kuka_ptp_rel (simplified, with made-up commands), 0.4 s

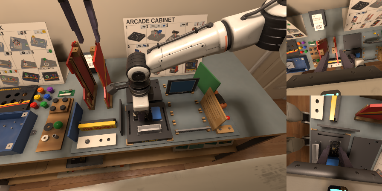R joints 96 15 -115 101 91 -67 -3, 401 -37 58, 1 -1 -100, 100 -4 1, 38. L joints 115 12 -108 54 -63 95 37, 571 112 312, 0 -1 -100, -3 -100 1, 44. Torso joints 387. Base. Head -8 54. Camera 141 -10 547, 58 -8 -81, -14 -99 0

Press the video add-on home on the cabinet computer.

R: PTP_REL {A1 -0.76, A2 -0.14, A3 -0.39, A4 -0.44, A5 -0.65, A6 0.47, A7 -0.01}
R: GRIP(28.2)
L: PTP_REL {A1 -0.07, A2 -0.18, A3 0.00, A4 -0.42, A5 0.01, A6 0.13, A7 -0.21}
